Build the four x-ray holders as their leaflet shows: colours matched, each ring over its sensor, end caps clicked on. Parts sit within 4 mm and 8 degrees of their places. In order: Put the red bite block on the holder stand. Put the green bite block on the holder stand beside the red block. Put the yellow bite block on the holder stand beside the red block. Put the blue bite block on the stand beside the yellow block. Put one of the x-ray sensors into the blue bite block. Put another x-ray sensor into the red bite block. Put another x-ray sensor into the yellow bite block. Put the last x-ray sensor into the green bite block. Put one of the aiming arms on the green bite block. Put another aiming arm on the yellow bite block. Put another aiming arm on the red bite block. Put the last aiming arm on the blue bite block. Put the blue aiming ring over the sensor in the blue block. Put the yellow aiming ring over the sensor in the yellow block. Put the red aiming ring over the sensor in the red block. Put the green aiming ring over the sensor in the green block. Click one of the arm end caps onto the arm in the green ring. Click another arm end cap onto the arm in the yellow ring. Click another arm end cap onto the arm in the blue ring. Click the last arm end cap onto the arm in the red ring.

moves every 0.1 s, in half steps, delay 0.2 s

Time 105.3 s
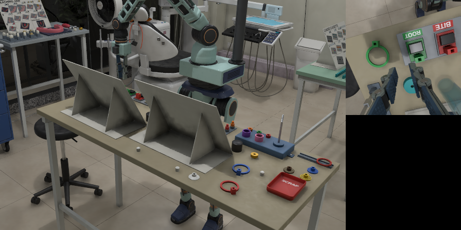C525 R428672763500600500576499435027e483543727

R402474511
R414480511502498502500e461540507
R428486509e467538508
R451496506e477528509
R473504505
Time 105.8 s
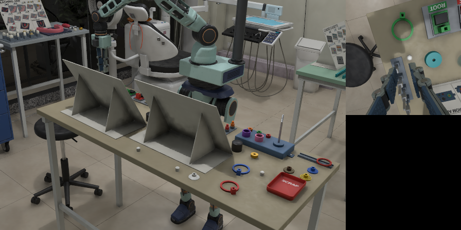C525 R403665767501600500577499436027e471554729

R488504500
hold
R500500500
hold
R500502500
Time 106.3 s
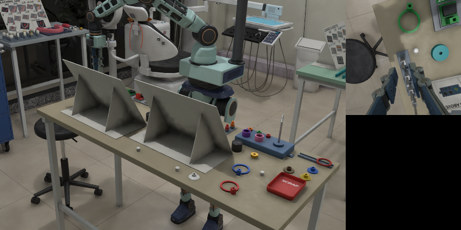C525 R397665767500600500577500436027e468559730

R500510502
R498524502
R498544502
R498556502
R500560500
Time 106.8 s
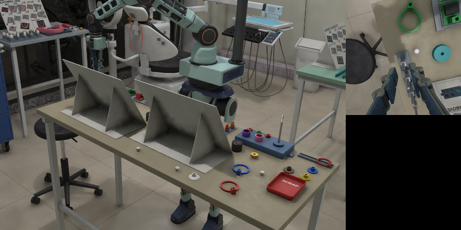C525 R397669767500600500577500436027e467560731

R500554500
R500538500
R500524500
hold
hold
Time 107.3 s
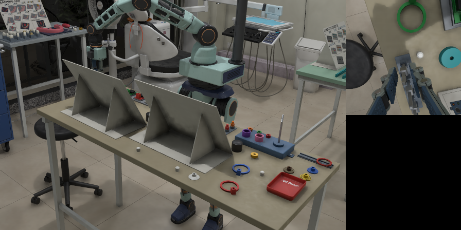C525 R397682768500600500577500436027e462566732

hold
R500500500500500500473
hold
hold
hold
hold
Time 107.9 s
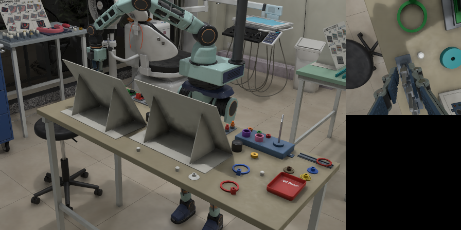C525 R397683768500600500577500436017e462567732

hold
R500500500
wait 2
R500488500
R500472500e507488493
R500454500e513480494
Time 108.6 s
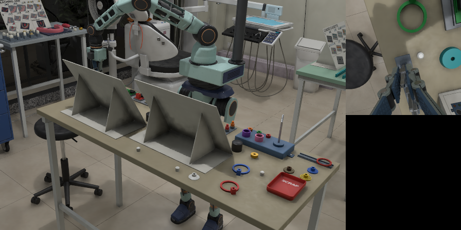C525 R397683768500600500577500436012e462567732

R502444498e519472496
R510438497e525466495
R523442493e529460492
R550466484e539454483
R575490479e547450478
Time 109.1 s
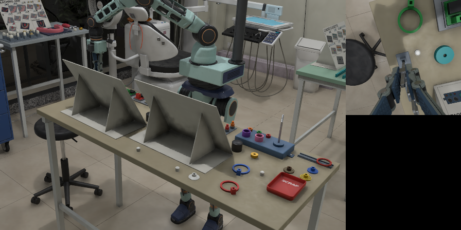C525 R398671767500600500577500436012e467560730

R590506473e551450478
R592512472498502498500e551454480
R594516472e548460484
R590514473
R580514476
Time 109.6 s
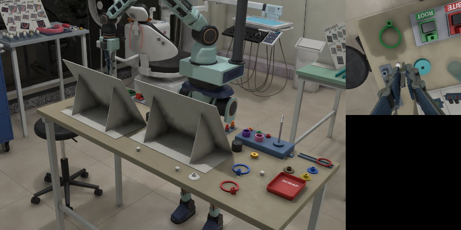C525 R418668761499600500576501435012e480547725

R565512480
R542508485500500498500
R525504493
R512500498
hold
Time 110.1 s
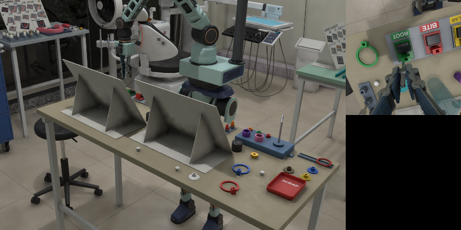C525 R437671756500600500576500435012e490539724

hold
hold
R498508502
R498514502500502500500
R500518502
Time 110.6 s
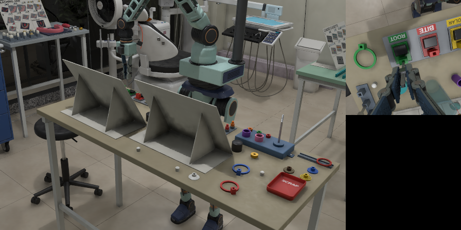C525 R439671756500600500576500435012e491538724

R500518500
R500520500
R500526500
R498526500
R498520498
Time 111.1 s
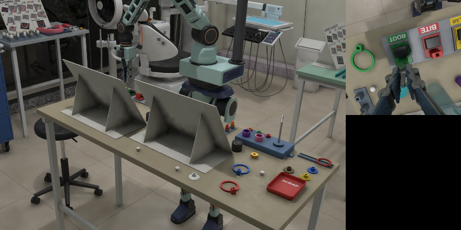C525 R438677756500600500576500435012e487541724

R498510498
hold
R498500500500500502500
hold
hold
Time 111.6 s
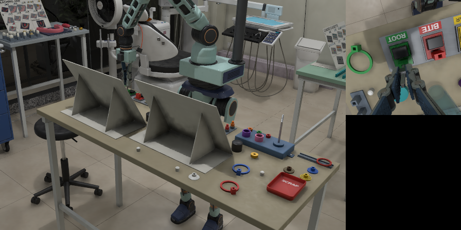C525 R438681755500600500576500435012e484543724

R498490500
R500478500
R500466500e521486491
R502462500e525484491
R500470500
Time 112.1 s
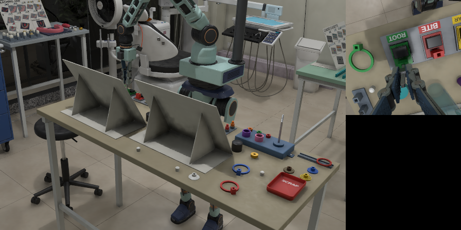C525 R438677755500600500576500434012e486542724

R502480502
R502490502
hold
hold
R500508500
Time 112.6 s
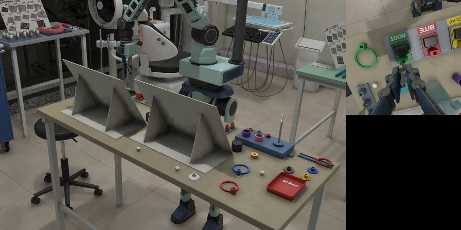C525 R438671756500600500576500435012e491538724

R500514500
R500516500
R500516500
R500522500
R500526500
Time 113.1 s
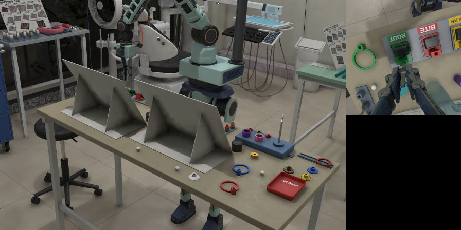C525 R438674756500600500576500435012e489540724

R498526500
R496520498
R498512498
hold
hold
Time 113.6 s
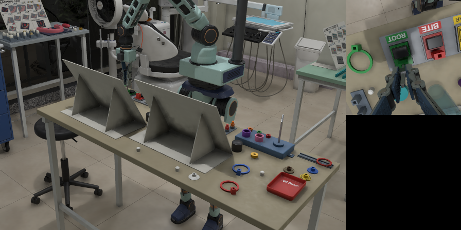C525 R438680755500600500576500435012e485543724

R498500500500500500514
R498500500500500500512
hold
hold
hold
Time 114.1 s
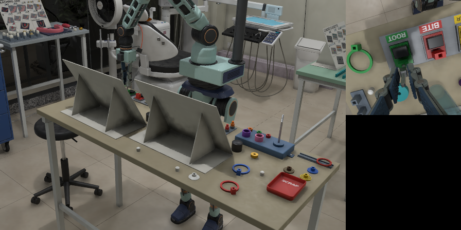C525 R438681755500600500576500435023e484543724

hold
hold
hold
R500486500
R500468500
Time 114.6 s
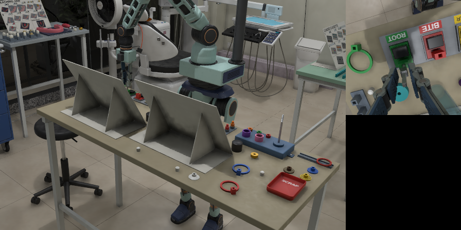C525 R438681755500600500576500434024e484543724

R500440500
R498418500
R486420502e541476495
R465434504500500498503
R433466505
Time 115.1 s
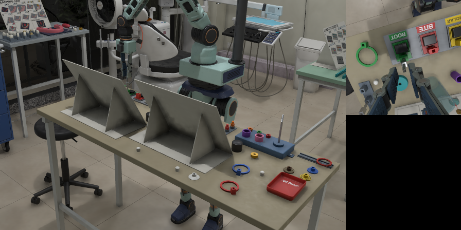C525 R437666755499600500576500435024e493537724

R408496508
R398514509
R396518509500498500500
R398518509
R398518507
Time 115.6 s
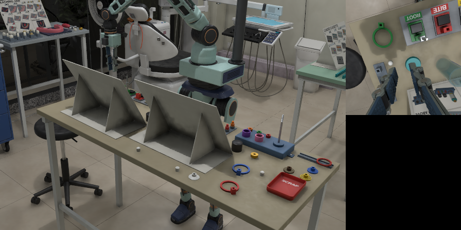C525 R416661757501600500576499435027e484543723

R410516507e444560511
R427514507499498504500
R449510503
R469506502
R486502500
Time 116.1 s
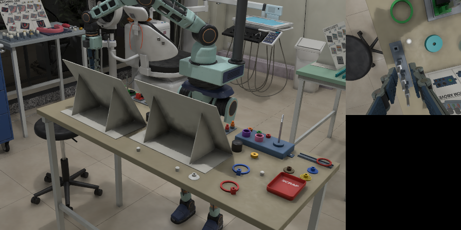C525 R393665759501600500577499436027e467560727

hold
hold
hold
R500510500
R500524502
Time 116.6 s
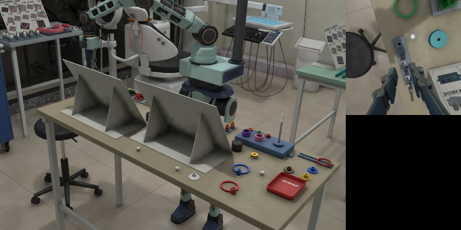C525 R390666759500600500577500436027e465563728

R498544502
R498558500
R500560500
R502550502
R500538500
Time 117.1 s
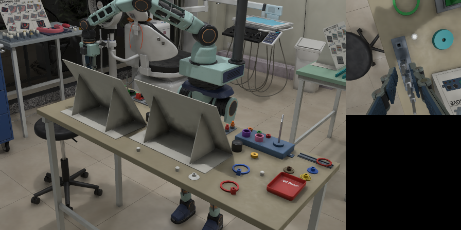C525 R390676759500600500577500436027e463567728

R500524500
R500510500
hold
hold
R498500500500500500473
